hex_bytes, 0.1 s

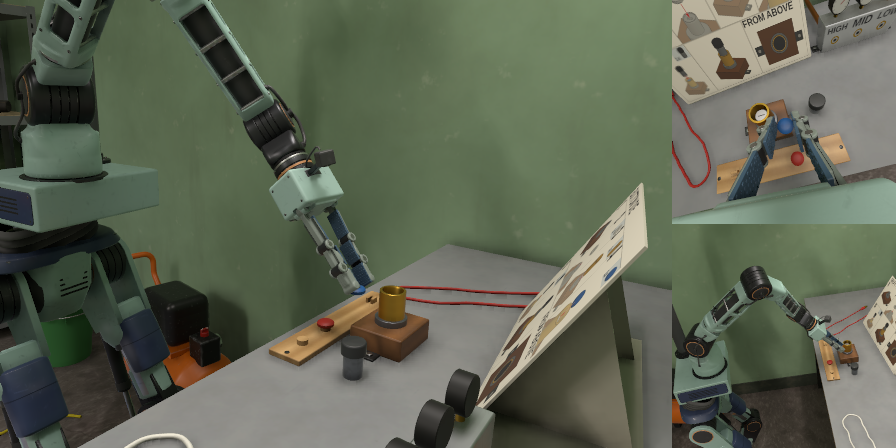R 38 274 738, 51 76 -39, -60 -1 -80, 27. Camera 389, 1 25 97, 100 -4 0

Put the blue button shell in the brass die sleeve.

87077583581680A7DDD52
